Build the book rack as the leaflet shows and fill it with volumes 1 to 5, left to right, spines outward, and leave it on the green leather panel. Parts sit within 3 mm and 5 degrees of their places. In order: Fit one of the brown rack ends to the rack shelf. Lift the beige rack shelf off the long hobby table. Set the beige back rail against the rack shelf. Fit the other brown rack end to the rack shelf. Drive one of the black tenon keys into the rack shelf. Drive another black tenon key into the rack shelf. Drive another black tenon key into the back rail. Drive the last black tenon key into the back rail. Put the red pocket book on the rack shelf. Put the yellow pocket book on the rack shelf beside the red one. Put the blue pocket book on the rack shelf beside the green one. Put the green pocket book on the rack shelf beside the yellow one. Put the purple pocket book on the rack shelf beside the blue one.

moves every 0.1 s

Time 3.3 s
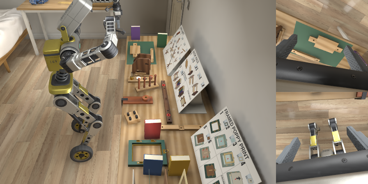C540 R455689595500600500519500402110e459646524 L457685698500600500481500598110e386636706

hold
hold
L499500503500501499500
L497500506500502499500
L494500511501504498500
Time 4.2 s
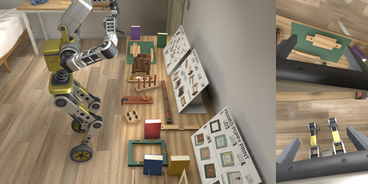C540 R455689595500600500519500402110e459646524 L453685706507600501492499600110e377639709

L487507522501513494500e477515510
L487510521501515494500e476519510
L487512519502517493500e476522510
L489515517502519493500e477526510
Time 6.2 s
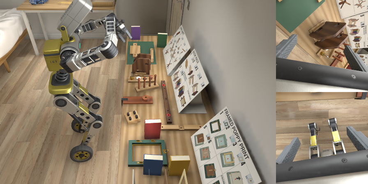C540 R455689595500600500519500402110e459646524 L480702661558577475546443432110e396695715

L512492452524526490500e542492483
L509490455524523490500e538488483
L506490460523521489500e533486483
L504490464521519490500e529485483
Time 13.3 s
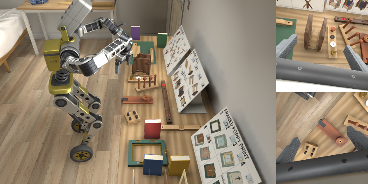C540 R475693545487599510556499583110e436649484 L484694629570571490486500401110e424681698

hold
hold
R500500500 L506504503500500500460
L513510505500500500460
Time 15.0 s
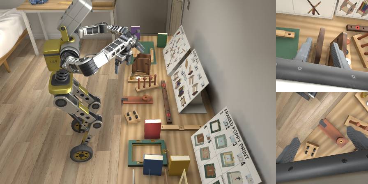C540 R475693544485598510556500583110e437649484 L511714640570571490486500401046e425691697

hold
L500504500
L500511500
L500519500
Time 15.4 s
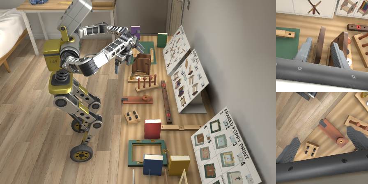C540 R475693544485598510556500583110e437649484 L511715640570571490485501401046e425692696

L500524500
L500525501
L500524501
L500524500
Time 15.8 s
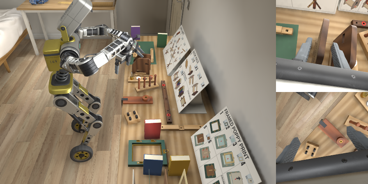C540 R475693544485598510556500583110e437649484 L511726640570571490486501401046e423697697

L500524500
L500521499
L499518500
L500512500
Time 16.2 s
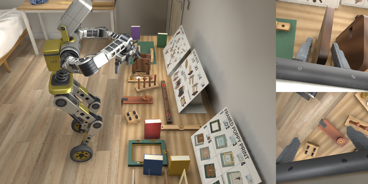C540 R475693544485598510556500583110e437649484 L511735640570571490485501401046e422701696

hold
L500501500
L500500500500501500460
L500500500500501500460
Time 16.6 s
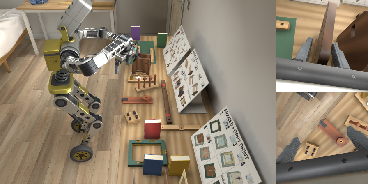C540 R475693544485598510556500583110e437649484 L511736640570571490485501401045e422701696

L500499500500500500468
hold
hold
hold
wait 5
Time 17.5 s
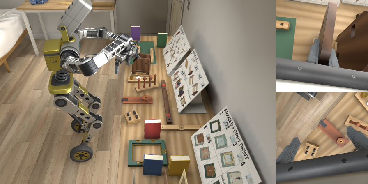C540 R475693544485598510556500583110e437649484 L511736640570571490485501401014e422701696

L500491500
L500482500
L500473500
L500468500
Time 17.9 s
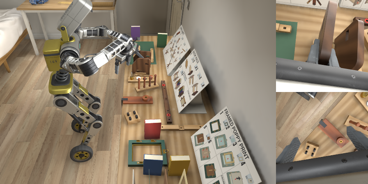C540 R475693544485598510556500583110e437649484 L511728640570571490485501401014e423699696

L500460500
L500455500
L500452499
L500451499
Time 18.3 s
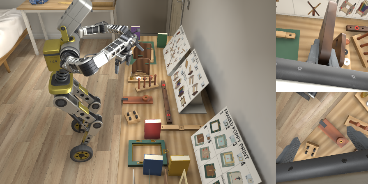C540 R475693544485598510556500583110e437649484 L511709640570571490485501401014e425690696

L500453500
L500457500
L500467500
L500478500
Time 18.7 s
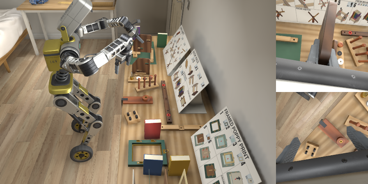C540 R475693544485598510556500583110e437649484 L511693640570571490485501401014e428682695

L500489500
hold
hold
hold
B499500503
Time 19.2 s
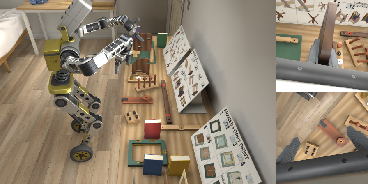C540 R475693544485598510556500583110e437649484 L511691640570571490485501401014e428680694

B496500510
B491500521
L499499501 B485500533
R499499501 B480499544
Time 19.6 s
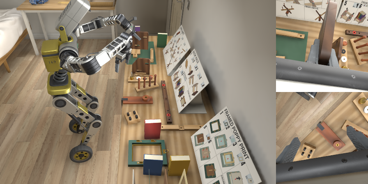C540 R473693551485598509550500587110e439649488 L503692649570571495492501400014e419680697

L498499502 B476499554
R500500501 B473498562
L499499501 B470498569
B468498574
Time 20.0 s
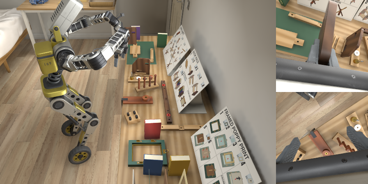C540 R467693568483598505532500595110e445649499 L478691670570571508511501401014e387680701

B466498578
B465497580
B465497580
B466497578
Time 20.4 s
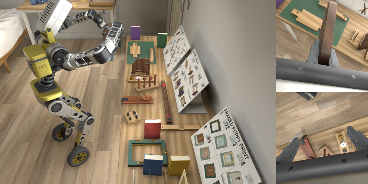C540 R457693585483598502512500599110e450649514 L446691687567571523531501405014e347680697

R500500500 B467498575
B469498571
B472498564
B476499556
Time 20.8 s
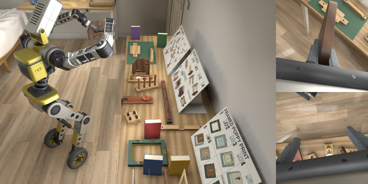C540 R443693599483598498491500600110e452649529 L411691696561571536551500414014e312680686

B480499547
B484499537
R501500499 L501500500 B488500526
L502500499 B494500515
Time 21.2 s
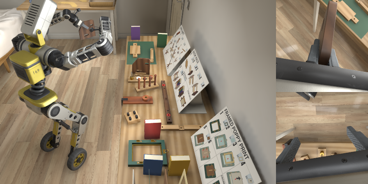C540 R434693606483598496479500598110e451649537 L390691698556571543561501421014e294680677

R501500499 B501500505
L502500500 B513500500
R501501500 B527500499
B541500500
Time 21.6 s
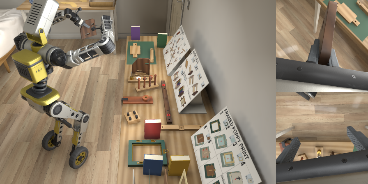C540 R438693612483598496479500598110e454649541 L394691704556571544561501421014e296680681

B551500500
B558500500
B561500499
B561500499
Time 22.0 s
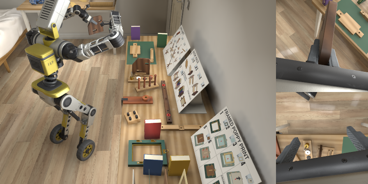C540 R452693633483598496479500598110e467649561 L408691725556571543561501421014e309680700

B555500500
B546500500
B534500500
B520500500
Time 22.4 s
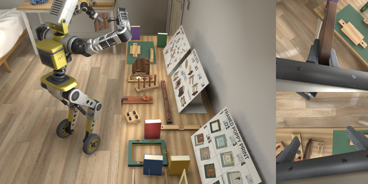C540 R461693647483598496479500598110e478649578 L418692740556571543561501421014e320680718

B508500498
B508500488
B516500473
L502501501 B528499457
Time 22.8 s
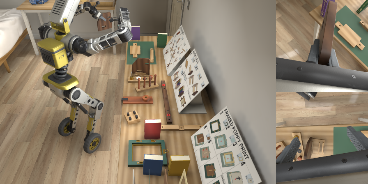C540 R466693647483598497484500599110e479649578 L428691742558571540557501418014e327680723

R502501500 B538498444
L502500499 B545497435
B548497430
B548497428
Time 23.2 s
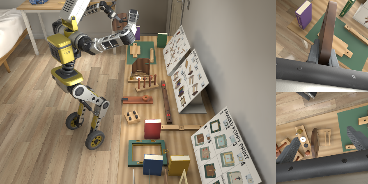C540 R484693639482598500503500600110e483649570 L465691740564571528540501408014e361680740

B545497431
B541498438
B534498449
B525499462
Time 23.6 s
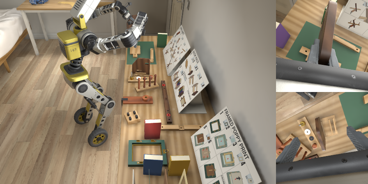C540 R499693630483598503521500598110e486649561 L498692732568571517523501403014e397680751

R499500500 L498498500 B514500478
hold
R499499501 L497498502
hold
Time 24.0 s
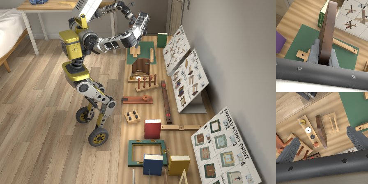C540 R500693629483598504523500597110e486649559 L501691731569571515521501402014e404680753

L500500500
hold
hold
R499505509501503501500 L494499508
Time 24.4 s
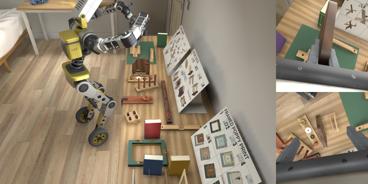C540 R500693629483598504523500597110e486649559 L501691731569571515521501402014e404680753

R498511520502508502500 L489499517
R497518534503513502500 L487500522
R496523544505516503500 L489500519
R495527551506519504500e511499529 L493499511
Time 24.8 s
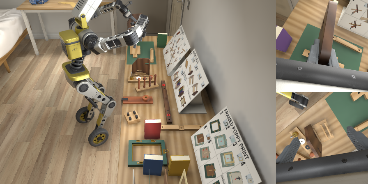C540 R499700642481598511539497592110e490649566 L496691739569571515521501402014e397681756

R495529554506521505500e511499533
R496530556506521504500e511502536
R496530556506521504500e511505537
R496530556506521504500e509507538
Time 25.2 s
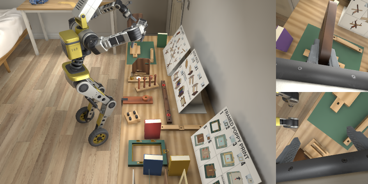C540 R497714668480594526568494573110e494650581 L496691740569571515521501402014e397681756

R496530556506522504500e507508539
R497530556507522504500e505509541
R497529556507521504500e502509543
R497530556506521504500
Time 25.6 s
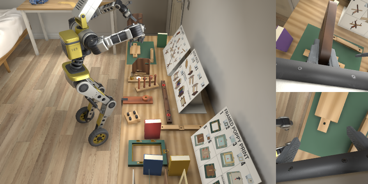C540 R496727691484590540587494549110e496653599 L496691740569571515521501402014e397681756

R497530556506521504500
R497529555507522504500
R497529554507522504500e488513549
R498527552506520504500e484514549
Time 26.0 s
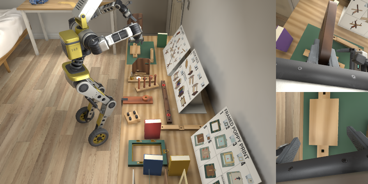C540 R494740714493586551598497519110e494660619 L496691740569571515521501402014e397681756

R499524547505518503500
R499519536504514502500
R499513525503510502500e492517518
R500506513502505501500
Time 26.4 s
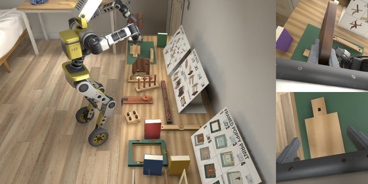C540 R494747728499583556600501501110e488667634 L496691740569571515521501402014e397681756

hold
hold
hold
hold
R501507500
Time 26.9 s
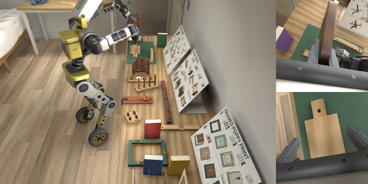C540 R494747729499583556600500501110e488668634 L496691740569571515521501402014e397681756

R501514499
R500520499
R501521500e501518500
R500520500e500516501
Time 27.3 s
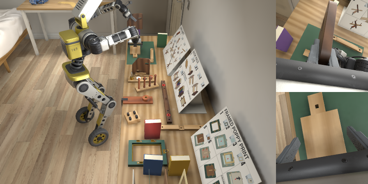C540 R494755728499583556600500501110e488674635 L496691740569571515521501402014e397681756

R500516500e499512502
R500508500e499505501
R500503500e500503500
hold
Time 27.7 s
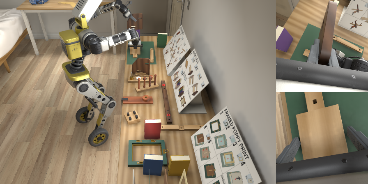C540 R494759728499583556600500501110e488677635 L496691740569571515521501402014e397681756

R500500500500501500477
hold
hold
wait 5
R499499500
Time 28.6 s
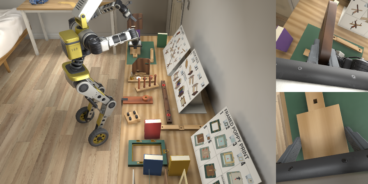C540 R494759728500583556600500500099e488677636 L496691740569571515521501402014e397681756

hold
hold
hold
R500491499
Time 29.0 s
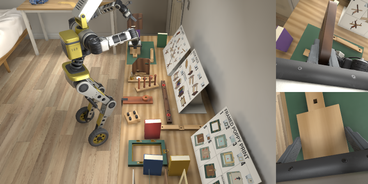C540 R494759728500583556600500500099e488677636 L496691740569571515521501402014e397681756

R500482496
R499474490
R499470482 L500501500
R499468473500499500500e511470472 L501508500500502500500
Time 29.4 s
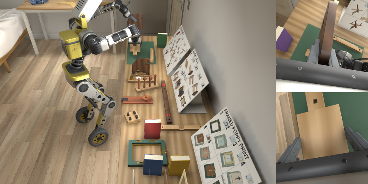C540 R494747723500583556600500500099e490668631 L496692740569571515521501402014e397681756

R498468467e511470466 L501518500500504500500
R497469467e508471466 L502531501500506500500
R498472470 L503540501500508500500
R499478477 L503544502500510500500
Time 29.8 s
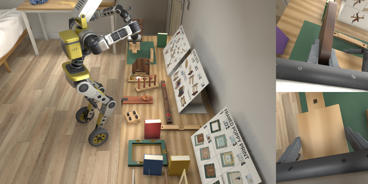C540 R493735710500583556600500501099e493656617 L497706740570571508511500401014e394687757

R499485484 L503542502500509499500
R499493492 L503533501500507499500
L502523501500505500500
R500500500 L500511501
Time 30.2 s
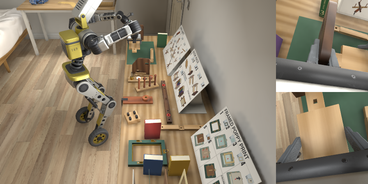C540 R493733707500583556600500501099e494653612 L498719741571571501501500400014e391694757

hold
L500499499
hold
hold
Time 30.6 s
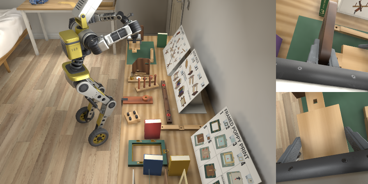C540 R493733707500583556600500501099e494653613 L498719741571571501501500400014e391694757

hold
R500499501
R500499503
R500499505500499500500
R500500505
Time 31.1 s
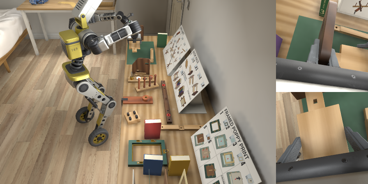C540 R493733708499583556600500501099e494654613 L498719741571571501501500400014e391694757

R500500505
R500499506
R500499506 L499500500
R500499506
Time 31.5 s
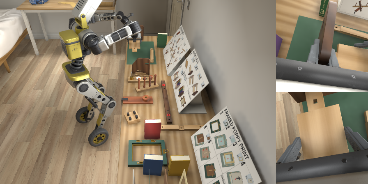C540 R493733711499583556600500502099e494655615 L498719741571571501501500400014e391694757

R500499505
R500499505
R500499506
R500499506
